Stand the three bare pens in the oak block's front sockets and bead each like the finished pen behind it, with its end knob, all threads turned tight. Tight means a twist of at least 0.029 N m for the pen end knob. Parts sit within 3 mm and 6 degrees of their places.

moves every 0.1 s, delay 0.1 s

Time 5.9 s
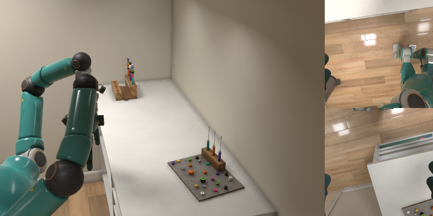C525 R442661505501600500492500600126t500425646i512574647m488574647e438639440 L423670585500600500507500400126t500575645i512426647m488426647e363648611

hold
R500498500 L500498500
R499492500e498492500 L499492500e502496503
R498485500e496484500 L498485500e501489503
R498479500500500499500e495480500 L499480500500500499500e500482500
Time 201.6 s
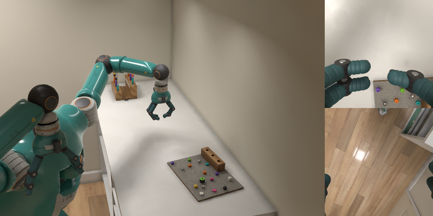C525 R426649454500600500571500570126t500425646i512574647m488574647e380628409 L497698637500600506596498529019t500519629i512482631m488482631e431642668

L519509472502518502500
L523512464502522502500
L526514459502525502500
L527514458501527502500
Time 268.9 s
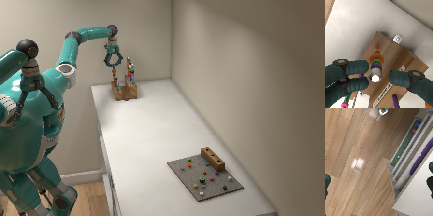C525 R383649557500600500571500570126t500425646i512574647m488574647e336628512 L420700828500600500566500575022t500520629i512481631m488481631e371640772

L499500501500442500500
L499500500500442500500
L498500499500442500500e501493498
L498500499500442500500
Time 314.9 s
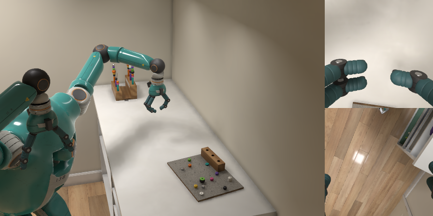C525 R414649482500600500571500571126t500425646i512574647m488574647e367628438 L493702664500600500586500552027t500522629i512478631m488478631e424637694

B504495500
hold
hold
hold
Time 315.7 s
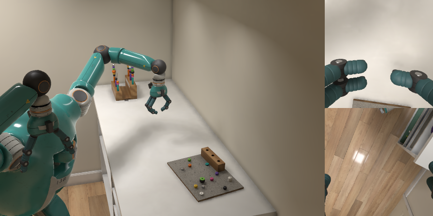C525 R415649480500600500571500571126t500425646i512574647m488574647e368628434 L494702662500600500586500552027t500522629i512478631m488478631e425637691

L505502490500502500500
L510505479500505500500
L516509469500508500500
L520510462500510500500
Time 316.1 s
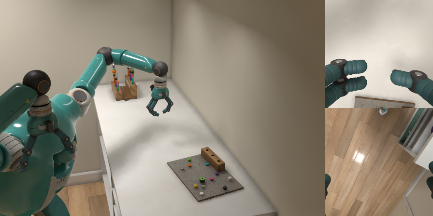C525 R415649480500600500571500571126t500425646i512574647m488574647e368628434 L497704656500600500588500547027t500522629i512478631m488478631e429639690

L522511456500511500500
L523512453500512500500
L523512453500512500500
L524512453500511500500
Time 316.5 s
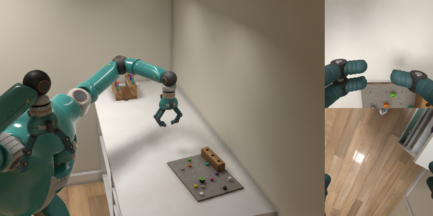C525 R415649480500600500571500571126t500425646i512574647m488574647e369628434 L507709636500600501595500531027t500522629i512478631m488478631e447648685

L523512453499511500500
L523512453499512500500e537518468
L523511453500512500500
L523512453500512499500
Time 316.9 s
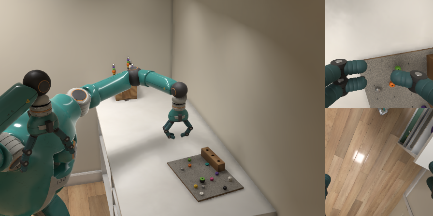C525 R415649480500600500571500571126t500425646i512574647m488574647e369628434 L517713616499600500599501514027t500522629i512478631m488478631e465659673

L523513453500512499500
L523512454500512500500
L523512453500512500500
L523512454499511499500
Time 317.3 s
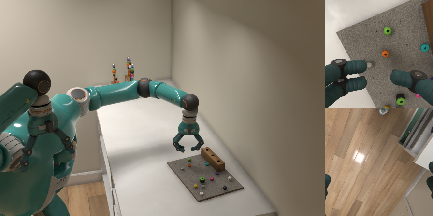C525 R415649480500600500571500571126t500425646i512574647m488574647e368628434 L528719595499600501600501495027t500522629i512478631m488478631e479666655

L523512454499511499500
L522513455500511500500
L518518461500510500500
L514523470500508499500
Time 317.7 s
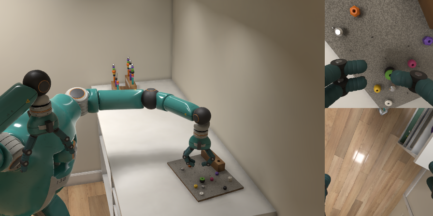C525 R415649480500600500571500571126t500425646i512574647m488574647e368628434 L538724575499600500598501479027t500522629i512478631m488478631e486670632

L509522483
L504518494499501499500
L501511499
hold
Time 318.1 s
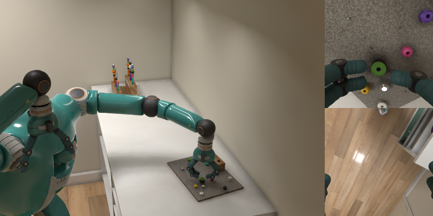C525 R415649480500600500571500571126t500425646i512574647m488574647e368628434 L541733569500600500596500473027t500522629i512478631m488478631e487674621

hold
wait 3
L500501501
hold
hold
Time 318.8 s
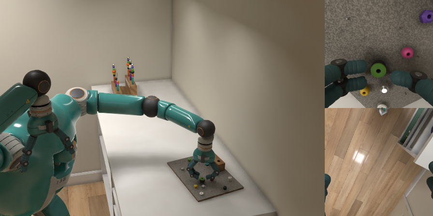C525 R415649480500600500571500571126t500425646i512574647m488574647e368628434 L541733569500600500596500473027t500522629i512478631m488478631e487674621

hold
L500506500
L501512499501501500500
L501515499
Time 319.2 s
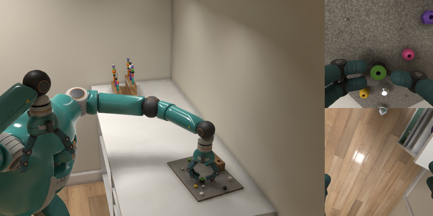C525 R415649480500600500571500571126t500425646i512574647m488574647e368628434 L541735569500600500596500473027t500522629i512478631m488478631e487675621

L500512499
L500507500
L500502500
hold
Lt500495500i500504500m500504500
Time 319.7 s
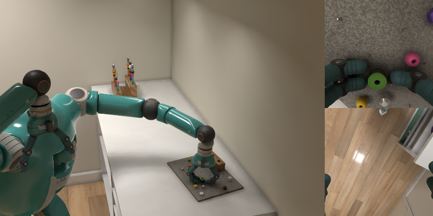C525 R415649480500600500571500571126t500425646i512574647m488574647e368628434 L541739569500600500596500472027t500522629i512478631m488478631e487677620

Lt500494500i500505500m500505500
Li500505500m500505500
Li500505500m500505500
Lt500498500i500505500m500505500
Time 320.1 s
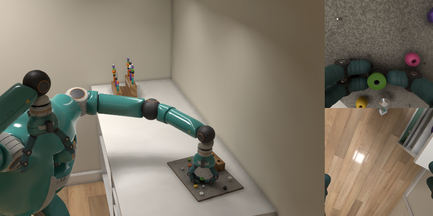C525 R415649480500600500571500571126t500425646i512574647m488574647e368628434 L541739569500600500596500472018t500517629i512483631m488482631e487677620

Li500505500m500505500
Lt500502500i500505500m500505500
Lt500500499i500501499m500501499
Lt500498499i500501499m500501499
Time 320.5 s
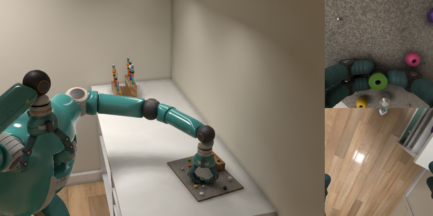C525 R415649480500600500571500571126t500425646i512574647m488574647e368628434 L541739569500600500596500472014t500518629i512487631m488486631e487677620

hold
Lt500496499i500502499m500502499
hold
hold
L500492500
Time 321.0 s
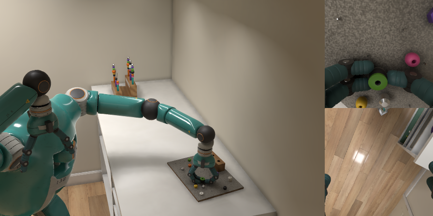C525 R415649480500600500571500571126t500425646i512574647m488574647e368628434 L541739569500600500596500472013t500517629i512486630m488486630e487677620

L500481500
L499468501
L497463506500499500500
L491469521500496500500
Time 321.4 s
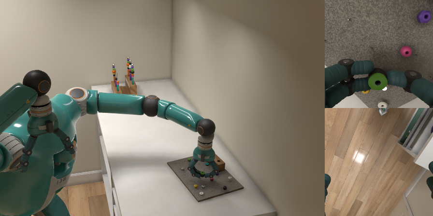C525 R415649480500600500571500571126t500425646i512574647m488574647e368628434 L541729569500600500596500472013t500516629i512486630m488486630e487673621

L484480536500493500500
L480489546500492500500
L479493547500491501500
L479495547500491501500
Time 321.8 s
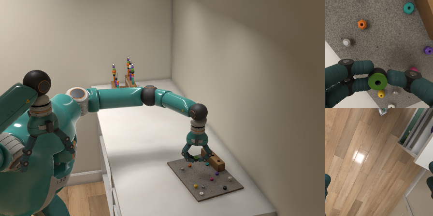C525 R415649480500600500571500571126t500425646i512574647m488574647e368628434 L533722586501600500598499483013t500516629i512486630m488486630e485669638

L479495546500492500500
L479495546501492500500
L479495547501491501500
L479495547500491501500
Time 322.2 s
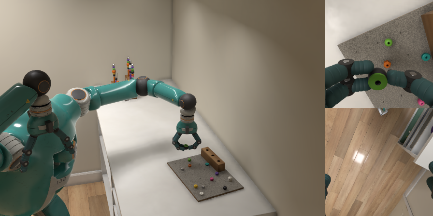C525 R415649480500600500571500571126t500425646i512574647m488574647e368628434 L524719606501600501600499496013t500516629i512486630m488486630e476666660

L479495547500492501500
L479495547500492500500
L479495547500491500500
L479495546501491501500
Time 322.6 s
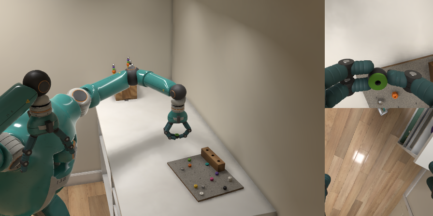C525 R415649480500600500571500571126t500425646i512574647m488574647e368628434 L514717627500600501600500509013t500516629i512486630m488486630e462659676

L479495546501492501500
L479495546500492500500
L478495546500492500500
L480496543500492500500
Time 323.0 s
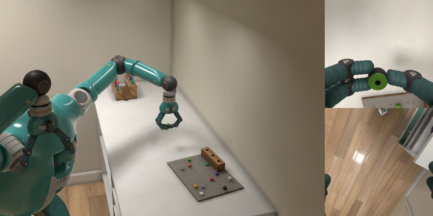C525 R415649480500600500571500571126t500425646i512574647m488574647e368628434 L505715647500600501598500522013t500516629i512486630m488486630e445649686

L483496537501493500500
L488497528501495501500e479488504
L492498519500497501500e486494503
L496499510
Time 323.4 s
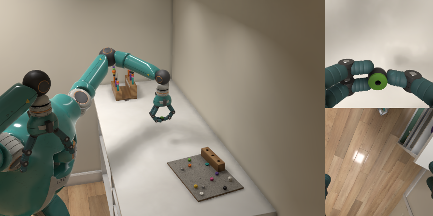C525 R415649480500600500571500571126t500425646i512574647m488574647e368628434 L498714661499600501595500531013t500516629i512486630m488486630e432639689

hold
hold
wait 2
B499501500
B497504500
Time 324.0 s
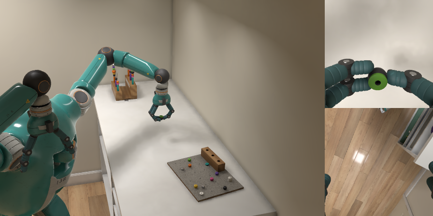C525 R415649480500600500571500571126t500425646i512574647m488574647e368628434 L497714663499600501595501532013t500516629i512486630m488486630e430639690

B492510500
B486518500
B481525501
B477529501
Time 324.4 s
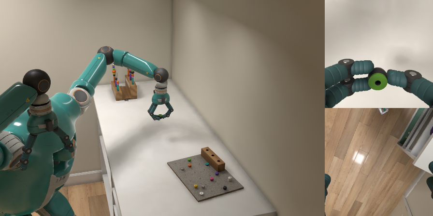C525 R413650484500600501571500571126t500425646i512574647m488574647e367628439 L495714667499600502595501531013t500516629i512486630m488486630e428639695

B475532501
B475532501
B476531501
B479528501
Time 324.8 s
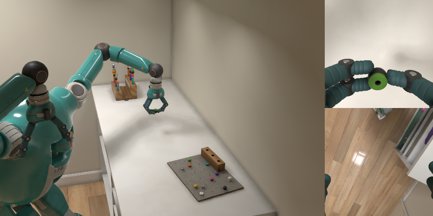C525 R407649501500600500571500571126t500425646i512574647m488574647e361628455 L489714684499600501595501532013t500516629i512486630m488486630e422639711

B482523500
B487517500
B493509500
hold
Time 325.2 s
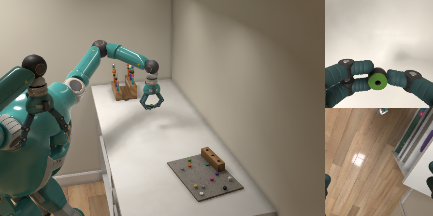C525 R402649514500600500570500571126t500425646i512574647m488574647e356628468 L484714697499600501595501532013t500516629i512486630m488486630e417639723

hold
hold
hold
hold
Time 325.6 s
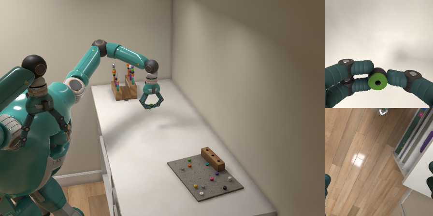C525 R402649514500600500570500571126t500425646i512574647m488574647e356628468 L484714697499600502595501532013t500516629i512486630m488486630e417639724

hold
hold
L496499509500498500500
L491498520500495500500
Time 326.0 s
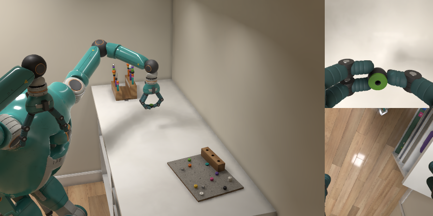C525 R402649514500600500570500571126t500425646i512574647m488574647e356628468 L484714697499600501595501532013t500516629i512486630m488486630e417639724

L485496530500493500500
L481496537501491500500
L480495543501489500500
L478495545500489500500
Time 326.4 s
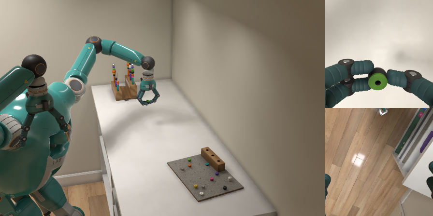C525 R402649514500600500570500571126t500425646i512574647m488574647e356628468 L478712710499600502591500542013t500516629i512486630m488486630e408633724

L478495546500489500500
L478495546501489500500e479494499
L478494547501489500500
L478494546501489500500
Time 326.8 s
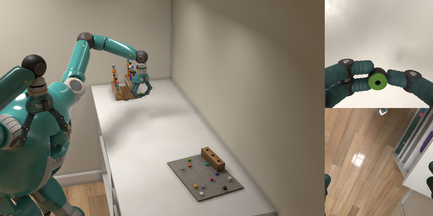C525 R402649514500600500570500571126t500425646i512574647m488574647e356628468 L468710730498600502582500557013t500516629i512486630m488486630e398629723

L477494546501488500500
L476494545501488500500
L474492543501489500500
L473490542501489500500e488501501
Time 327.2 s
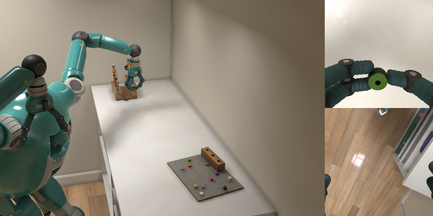C525 R402649514500600500570500571126t500425646i512574647m488574647e356628468 L458708750498600502571500570013t500516629i512486630m488486630e393627722

L471488540500488499500
L470486538500489499500
L469485537501489500500
L469485535501489500500
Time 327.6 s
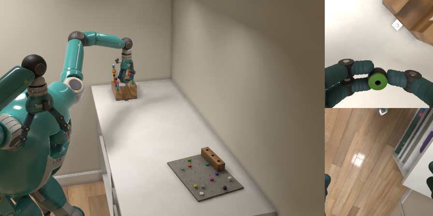C525 R402649514500600500570500571126t500425646i512574647m488574647e356628468 L445703768499600502558499581013t500516629i512486630m488486630e388627722

L471486533501489500500
L474487528501491500500
L481491521500494500500
L488494514500495500500
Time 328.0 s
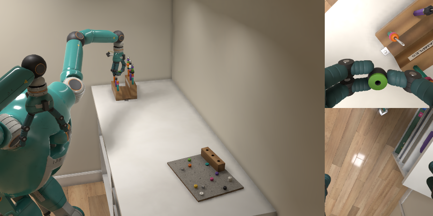C525 R402649514500600500570500571126t500425646i512574647m488574647e356628468 L432697782498600503545498590013t500516629i512486630m488486630e386628722

L494497508
hold
hold
hold
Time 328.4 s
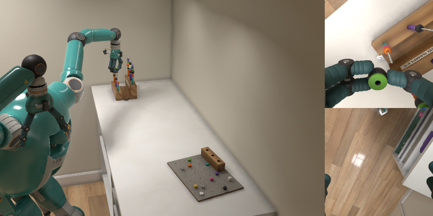C525 R402649514500600500570500571126t500425646i512574647m488574647e356628468 L429695786498600503540498591013t500516629i512486630m488486630e387629723

hold
hold
L500500499
Le497503501
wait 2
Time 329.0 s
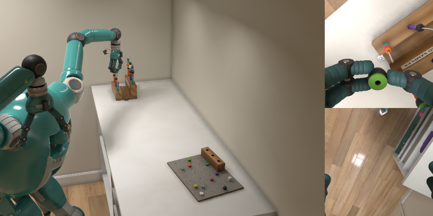C525 R402649514500600500570500571126t500425646i512574647m488574647e356628468 L429695786498600503541498591013t500516629i512486630m488486630e387629723

L500500500
L500500501
L500501506
L500502512501500500500
L501503513501500499500
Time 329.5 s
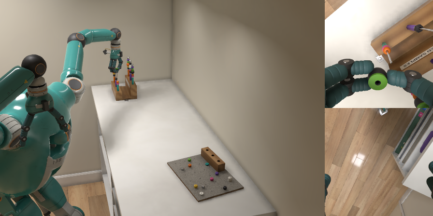C525 R402649514500600500570500571126t500425646i512574647m488574647e356628468 L429695787498600503541498591013t500516629i512486630m488486630e387630724

L500504511501500499500
L500505506
L500506502
L500506500
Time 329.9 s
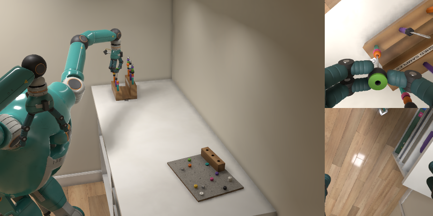C525 R402649514500600500570500571126t500425646i512574647m488574647e356628468 L429697791499600504541496591013t500516629i512486630m488486630e390633725

L500506500
L500506501
L500506500
hold
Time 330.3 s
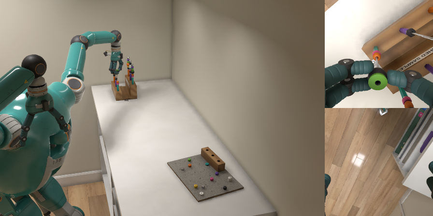C525 R402649514500600500570500571126t500425646i512574647m488574647e356628468 L429699792499600505541496591013t500516629i512486630m488486630e390633726

L500501500
hold
hold
L500508500
L500516500
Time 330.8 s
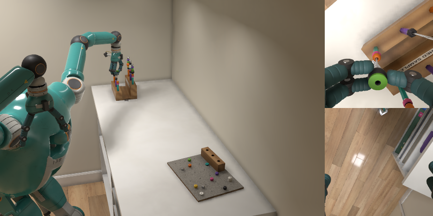C525 R402649514500600500570500571126t500425646i512574647m488574647e356628468 L429701792499600505541496591013t500516629i512486630m488486630e390634726

L500520500
L500521500
L500519500
L500514500
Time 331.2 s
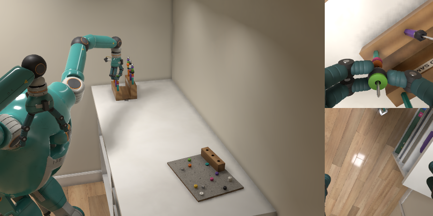C525 R402649514500600500570500571126t500425646i512574647m488574647e356628468 L429710791499600504541496591013t500516629i512486630m488486630e390636727

L500507500
hold
hold
hold
Lt500498499i500501500m500501500
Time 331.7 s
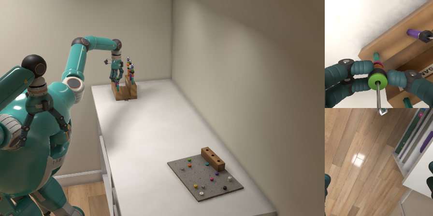C525 R402649514500600500570500571126t500425646i512574647m488574647e356628468 L429712791499600504541496591013t500516629i512486630m488486630e390637727

Lt500500501i500501500m500501500
Lt500502500i500498500m500498500
Lt500503500i500497500m500497500
Lt500504500i500495500m500495500
Lt500505500i500494500m500495500
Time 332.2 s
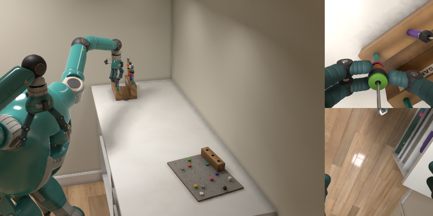C525 R402649514500600500570500571126t500425646i512574647m488574647e356628468 L429712791499600504541496591017t500519629i512484630m488484630e390637727

Lt500503500m500496500
hold
hold
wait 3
L500494500
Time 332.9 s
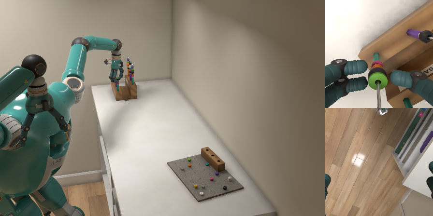C525 R402649514500600500570500571126t500425646i512574647m488574647e356628468 L429712791499600504541496591026t500522629i512479631m488479630e390637727

L500483500499500500500
L499470500498500500500
L500458499497500499500
L507458491497502499500t500498500i500501500e501492496
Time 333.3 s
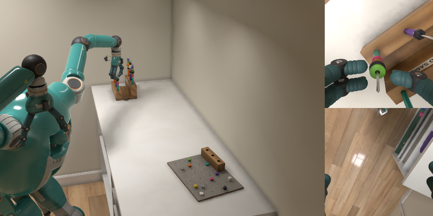C525 R402649514500600500570500571126t500425646i512574647m488574647e356628468 L429705791499600503541497591026t500522629i512479631m488479630e391635726

L519468476498505500500t500496499i500502499m500502499e497488494
L527480465499506500500t500499500i500501500m500501500
L530489458499507500500t500498499i500501499m500502499
L531497455499508500500t500498499i500502499
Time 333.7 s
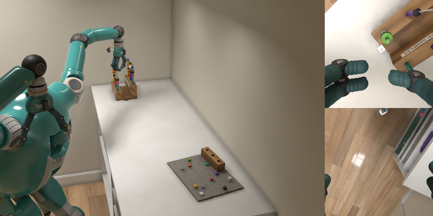C525 R402649514500600500570500571126t500425646i512574647m488574647e356628468 L436691782500600501546500589023t500520629i512480630m488480630e390629723

L530503454500508500500
L528507454500508500500t500498500m500501500
L526509453499508500500t500500501i500502501m500502501e499496497
L526511452499508500500i500500501m500500501e501499499
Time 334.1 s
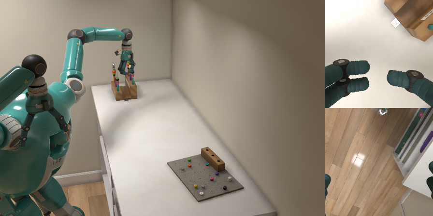C525 R402649514500600500570500571126t500425646i512574647m488574647e356628468 L449691762500600501556500583019t500518628i512481629m488481629e388624720

L525511453499508500500i500501501m500501501
L525511452499508500500t500499500m500501500
L526511453500508500500t500501500i500500501m500500501
L526511453500508499500t500500501i500501500m500501500
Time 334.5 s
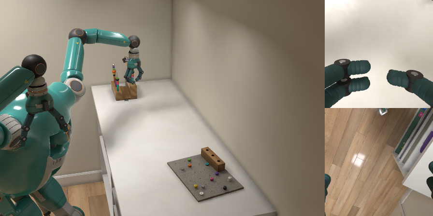C525 R402649514500600500570500571126t500425646i512574647m488574647e356628468 L460696741499600500566500575018t500518629i512482630m488482630e391623719

L525511452499507499500e518507504
L525510453499507500500e522510505
L526510453500508500500e526512505
L526511453500508500500
